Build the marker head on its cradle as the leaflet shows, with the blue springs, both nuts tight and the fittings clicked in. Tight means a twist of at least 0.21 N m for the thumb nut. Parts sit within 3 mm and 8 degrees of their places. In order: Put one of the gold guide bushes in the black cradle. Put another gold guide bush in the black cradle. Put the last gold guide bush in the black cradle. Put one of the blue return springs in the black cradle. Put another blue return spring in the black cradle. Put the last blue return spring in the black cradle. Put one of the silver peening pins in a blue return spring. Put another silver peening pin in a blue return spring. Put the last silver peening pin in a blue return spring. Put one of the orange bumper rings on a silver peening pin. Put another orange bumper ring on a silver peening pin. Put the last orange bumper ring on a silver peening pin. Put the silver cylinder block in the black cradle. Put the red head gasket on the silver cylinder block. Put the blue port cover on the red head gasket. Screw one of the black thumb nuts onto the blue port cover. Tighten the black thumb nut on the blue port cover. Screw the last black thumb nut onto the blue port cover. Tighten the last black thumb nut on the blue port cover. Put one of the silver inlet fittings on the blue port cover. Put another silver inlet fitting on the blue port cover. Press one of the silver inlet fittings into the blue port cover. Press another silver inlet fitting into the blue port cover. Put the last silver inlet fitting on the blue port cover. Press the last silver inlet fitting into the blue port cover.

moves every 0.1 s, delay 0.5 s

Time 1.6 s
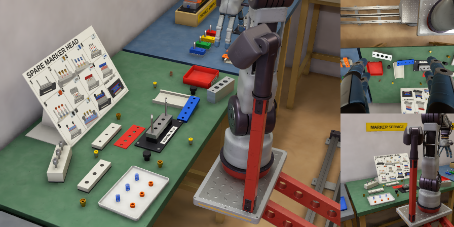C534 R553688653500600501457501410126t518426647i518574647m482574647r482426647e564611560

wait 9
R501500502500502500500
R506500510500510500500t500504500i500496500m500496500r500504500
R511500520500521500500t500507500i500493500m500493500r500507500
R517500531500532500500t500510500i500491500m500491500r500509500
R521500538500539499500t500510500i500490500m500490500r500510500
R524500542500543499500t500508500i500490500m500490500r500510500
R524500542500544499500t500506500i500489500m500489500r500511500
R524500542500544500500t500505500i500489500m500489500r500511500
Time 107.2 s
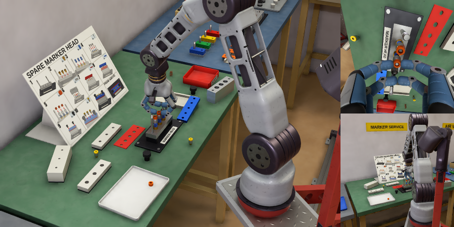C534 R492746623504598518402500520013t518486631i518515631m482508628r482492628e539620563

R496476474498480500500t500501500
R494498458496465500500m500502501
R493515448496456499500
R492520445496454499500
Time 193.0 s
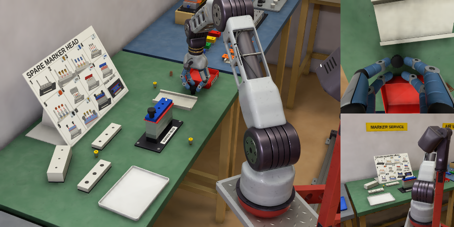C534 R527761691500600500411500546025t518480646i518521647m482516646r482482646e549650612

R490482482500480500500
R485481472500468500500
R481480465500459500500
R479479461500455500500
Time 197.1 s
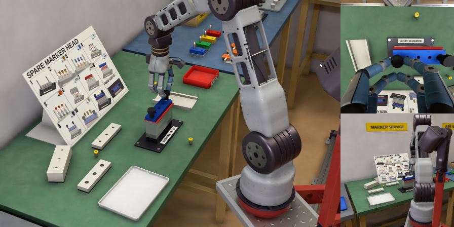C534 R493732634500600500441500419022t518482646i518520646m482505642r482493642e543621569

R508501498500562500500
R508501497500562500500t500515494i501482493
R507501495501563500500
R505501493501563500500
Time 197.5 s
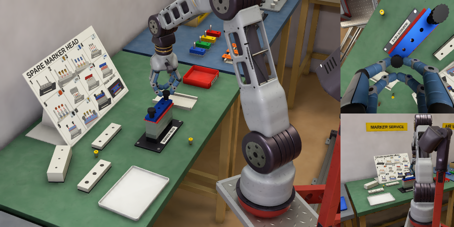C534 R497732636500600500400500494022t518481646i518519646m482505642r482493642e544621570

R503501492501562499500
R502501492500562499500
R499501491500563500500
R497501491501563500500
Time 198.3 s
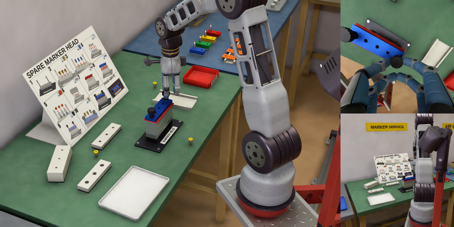C534 R501732631500600500514501599022t518481646i518518646m482505642r482493642e548618566

R490501498500562500500
R490501500500563500500
R490501502500563499500
R491501503500558499500
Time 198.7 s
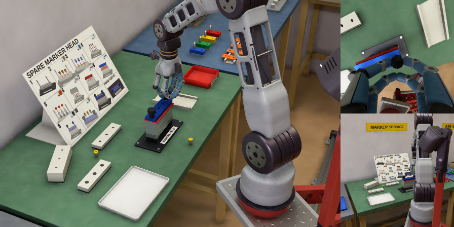C534 R499732628500600500585500553022t518481646i518519646m482505642r482493642e547618564

R494501503500537500500
R498501501500515500500
hold
hold
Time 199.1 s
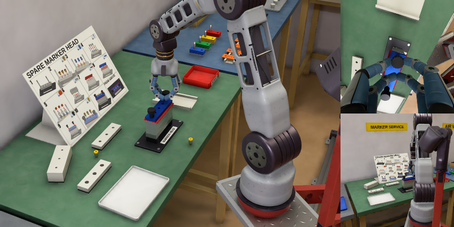C534 R495732627500600500594500467022t518482646i518520646m482505642r482493642e545618565

R500501500500498500500t500510497i500484495m500495498r500505498
R500501500500496500500t500503499i500494499m500498500r500502500
R501501499500492500500t500499500i500501500m500501500r500499500
R502501499500485501500
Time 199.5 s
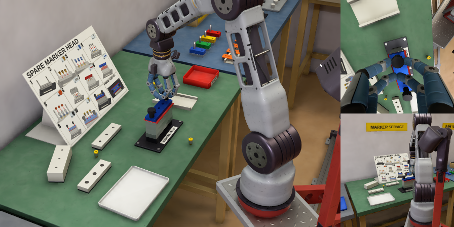C534 R494732628500600500578500438022t518482646i518520646m482505642r482493642e544619566

R504501498500467501500t500499500
R507500498499450500500t500499500i500500499m500501500r500499500
R509500499499441500500t500497500i500502500m500503500r500497500
R510500501500439501500t500497500i500503500m500503500
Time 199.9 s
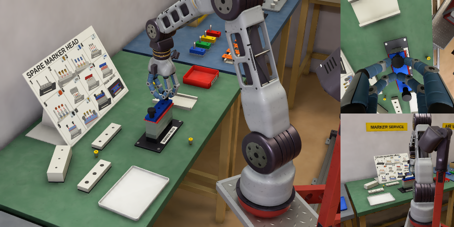C534 R494732628500600500581500442024t518481646i518521647m482506642r482492643e544619565

R509500502500438501500t500498500i500502500m500503500r500497500
R508500504500438500500m500510503r500492502
R507500506500438500500i500499500m500512503r500491503
R506500508500438500500m500511503r500491503
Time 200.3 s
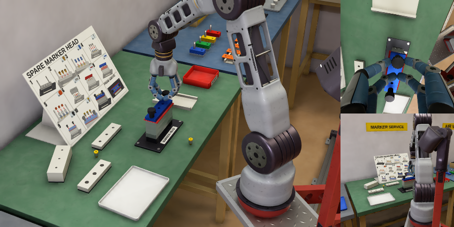C534 R497732627500600500600500500027t518479646i518523646m482507642r482490642e546618565

R503500509499438500500m500507502r500494502
R501500509499439500500t500499500
R500500509500439501500t500499501m500502501r500498501
R498500509500438501500
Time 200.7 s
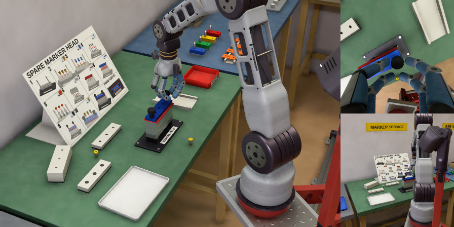C534 R500732629500600500564500577031t518477646i518525646m482516644r482483644e547618565

R496500508500438500500
R494500507500438500500
R492500506500439501500
R491500504499439500500
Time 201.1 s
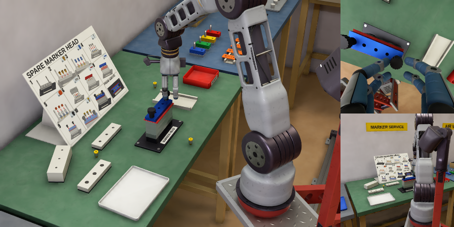C534 R501732632500600500481500598031t518477646i518524646m482523646r482477646e547619567

R491500502500438500500
R491500500500438501500
R491500498500439501500
R491500496500439500500
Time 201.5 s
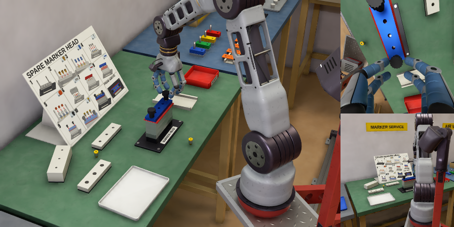C534 R499732636500600500412500548031t518476647i518524646m482523646r482477647e545620569

R493500494500438500500
R495500493500438500500
R496500492499438500500
R497500491499439500500
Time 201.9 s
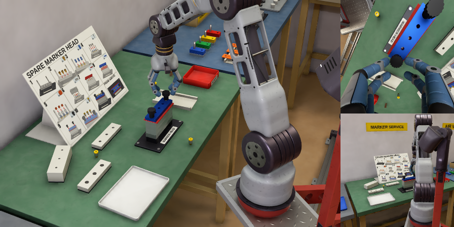C534 R495732636499600500407499463031t518476647i518524646m482523646r482477647e544621570

R500500490500439501500
R502500491500443501500
R501500495500463500500
R500500498500485500500
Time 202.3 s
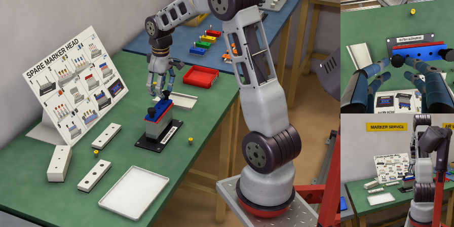C534 R493732633500600500470500405031t518476647i518524646m482523646r482477647e543621569

hold
hold
R500501501500502500500t500503500i500499500m500499500r500502500
R501500501500504500500t500506500i500496500m500495500r500505500
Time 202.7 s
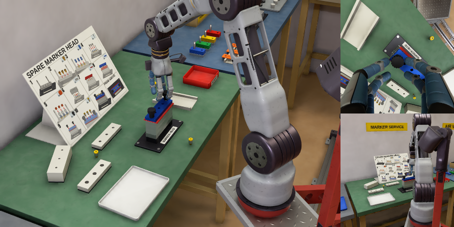C534 R493732630500600500542500409031t518476647i518524646m482523646r482477647e543620567

R500500501500508500500i500496500
R500500502500514500500i500495500
R499500505500531499500t500503499i500496499m500497499r500503499
R499500508500550499500t500507497i500491497m500493497r500508497
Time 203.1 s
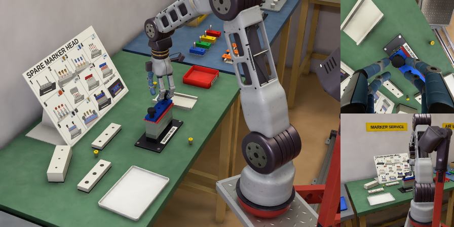C534 R493732630500600500544500410031t518477647i518524646m482523646r482477647e543620567

R500501509500560500500t500509496i500489496m500491496r500510496
R502500509500561500500t500507497i500490497m500494498r500506498
R504500508500561500500t500508498i500490497
R505500507501562499500
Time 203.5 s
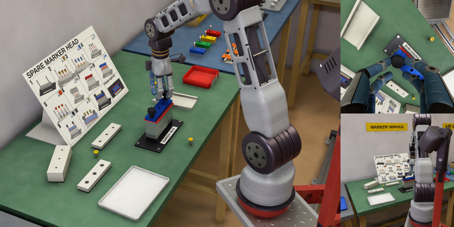C534 R493732631500600500522500402025t518481647i518522647m482518646r482482646e543620567

R507500506501562499500t500507498
R508500504500562499500i500493498m500502501r500499501
R509500502500562500500t500506498i500495499m500504502r500497502
R509500500501562500500t500505499i500497499m500505502r500496502
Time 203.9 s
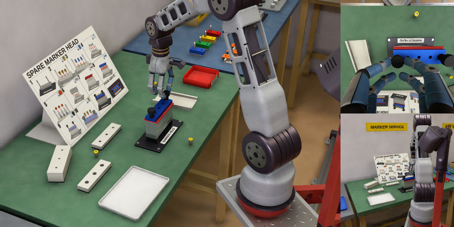C534 R494732634500600499440499420023t518482646i518521646m482510643r482490643e543621570

R508500498501562500500t500504498i500498499r500496501
R507500497500562500500t500504499m500503501r500496501
R506500495500562500500i500499500m500503501
R506500493500562499500t501507498i500497499m500499499r500501499
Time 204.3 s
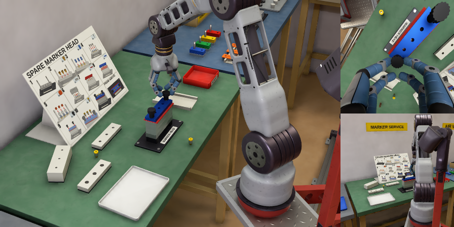C534 R497732636500600500400500496023t518481647i518520646m482512644r482489644e544621570

R504500492501562499500t501508498i500495499m500496499r500504499
R502500492501562499500
R499500491501562500500
R497500491501562500500i500497499m500501500r500499500
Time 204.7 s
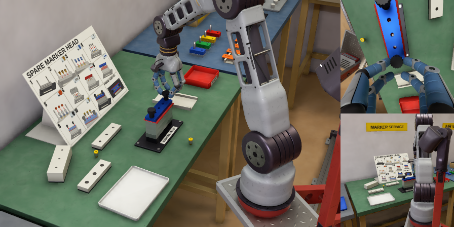C534 R500732635500600500433500574025t518479647i518520646m482516646r482484646e546620569

R495500492501561500500t500506498i500498500m500503501r500498501
R494501493500561500500t500505498i500499500r500497501
R492501495500562500500m500503501r500497501
R491500497500562499500t500504499m500503501r500497501
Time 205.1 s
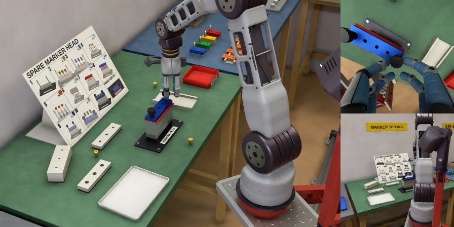C534 R502732631500600500515500599024t518480647i518520646m482513645r482488645e547618566

R491500499501562499500m500502500r500498500
R491501500501562499500t500505499i500497499m500499500r500500499
R491501501500562500500
R492500503500558500500m500499500r500501500
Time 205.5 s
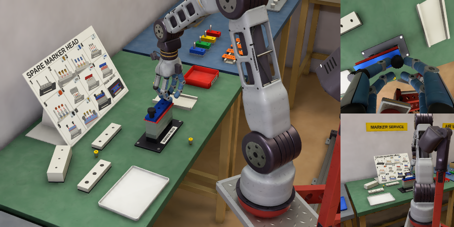C534 R499732628500600500586501552024t518481647i518521647m482515646r482485646e547618564

R495500502500537500500
R498500500500515500500t500503499m500501500r500499501
Rt500502499i500497499m500502500
Rr500498500
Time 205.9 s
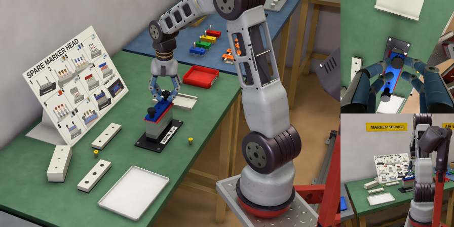C534 R495732628500600500594500467024t518482647i518521647m482516646r482484645e545619565

Rt500502499i500498499r500499500
R500500499500498499500t500501500i500499500m500499500
R501500498500493499500t500500501i500501500m500499500r500501500
R503501497500473500500t500499500m500499500r500500501
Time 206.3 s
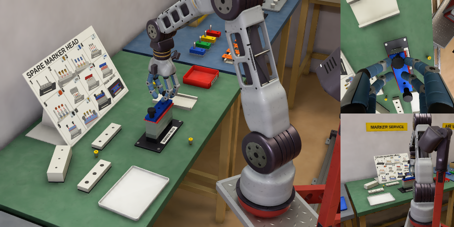C534 R494732628500600500578500437024t518482647i518522647m482516646r482484646e544619566

R507500497500451500500i500501500m500501500r500499500
R509500498499440500500t500499499i500502500m500502500r500498500
R510499500499438500500t500497500i500504500m500504500r500497500
R509500502499437501500t500496500m500504500r500496500
R509500504499437501500i500501500m500504500r500496500
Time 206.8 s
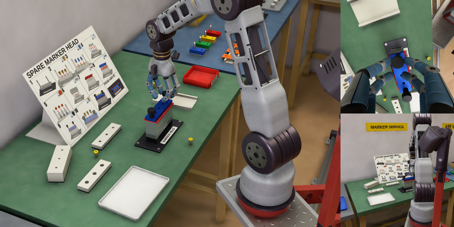C534 R494732628500600500583500444026t518480648i518522647m482517646r482483646e545619565

R507501506499437500500i500499500r500497500
R506500507500438500500t500500499i500497500m500502501
R504500508500438501500i500498500
R503500509499437501500r500499501
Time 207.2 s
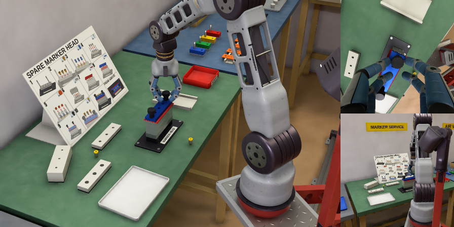C534 R498732627501600500597499524031t518478647i518525647m482519646r482481646e547618564

R500501510499437500500r500499500
R498500509500437500500
R496499508500438500500
R495500508499438500500
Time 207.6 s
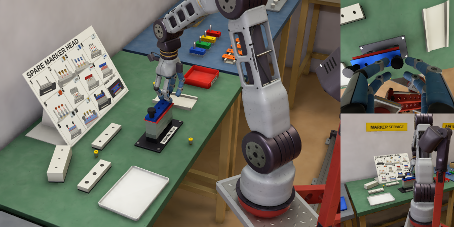C534 R501732630500600500542500591033t518476647i518524647m482523646r482478646e547618565

R493501507499437500500
R491500505499437501500
R490499502499438501500
R490500500500438501500
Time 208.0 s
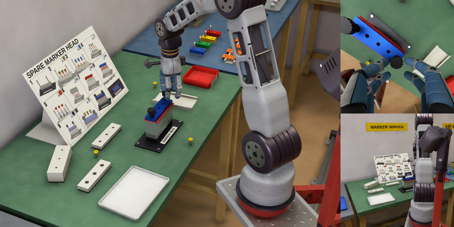C534 R501732633500600500455500589032t518476646i518524647m482523647r482477646e546619568

R491501498500437500500
R492500496500437500500
R493500494499438500500
R494500493499438500500
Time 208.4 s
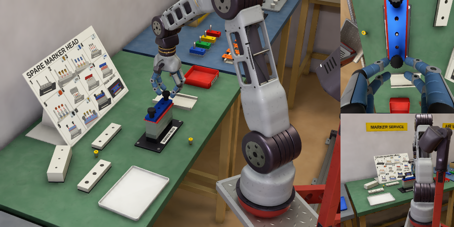C534 R498732636500600500402500521032t518476646i518524647m482523647r482477646e544621570

R495500492499437500500
R497500491499437501500
R500500490499438501500
R502500491500442501500
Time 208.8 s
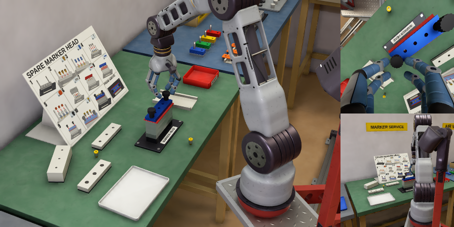C534 R494732635500600500423500437032t518476646i518524647m482523647r482477646e543621570

R502499494500462500500
R501500498500485500500
hold
R500500500500500500500
